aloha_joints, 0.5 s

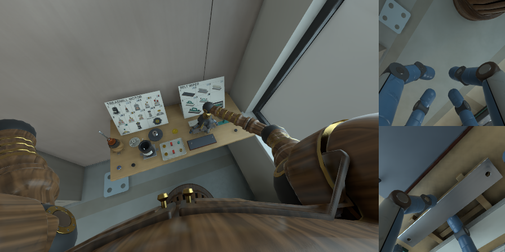R joints 53 48 -101 84 48 -78 32, 636 -243 844, 0 0 -100, 99 14 0, 32, tips 0 -25 179, 126 0 171, 0 27 178, -126 0 172. L joints 37 75 99 140 -74 -96 -88, -8 594 1174, 0 0 -100, 0 -100 0, 40, tips 0 30 179, 30 0 179, 0 -29 179, -30 0 179. Torso joints 569. Base. Head -10 58. Camera 103 -11 1799, 52 -10 -85, -18 -98 0
[0.654, 1.316, 1.721, 2.438, -1.294, -1.674, -1.531, 0.20, 0.000, 0.030, 0.179, 0.030, 0.000, 0.179, 0.000, -0.029, 0.179, -0.030, 0.000, 0.179, 0.927, 0.837, -1.766, 1.474, 0.841, -1.358, 0.565, 0.16, 0.000, -0.025, 0.179, 0.126, 0.000, 0.171, 0.000, 0.027, 0.178, -0.126, 0.000, 0.172, 0.569, 0.000, 0.000, 0.000, -0.182, 1.013]

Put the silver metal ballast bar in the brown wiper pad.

[0.656, 1.315, 1.723, 2.437, -1.292, -1.674, -1.531, 0.20, 0.000, 0.030, 0.179, 0.030, 0.000, 0.179, 0.000, -0.030, 0.179, -0.030, 0.000, 0.179, 0.976, 0.875, -1.763, 1.650, 0.857, -1.472, 0.641, 0.09, 0.000, -0.010, 0.172, 0.115, 0.000, 0.177, 0.000, 0.007, 0.168, -0.116, 0.000, 0.177, 0.570, 0.000, 0.000, 0.000, -0.182, 1.013]
